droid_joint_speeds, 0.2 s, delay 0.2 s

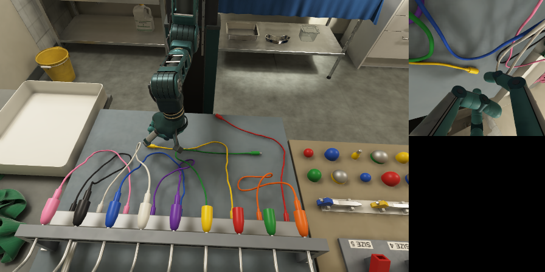R joints 5 9 93 7 -102 93, 422 -97 914, -6 -54 -84, -9 -83 54, 35, tips 0 30 107, 21 12 152, -20 12 153. Torso joints 824. Base. Camera 877 67 1526, -61 0 -79, -3 100 3

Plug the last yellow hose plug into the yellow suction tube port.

[0.01, 0.01, -0.19, 0.00, 0.17, -0.01, 0.77, 0.000, 0.000, 0.000, 0.000, 0.000, 0.000, 0.000, 0.000, 0.000, 0.000, 0.000, 0.000, 0.00]
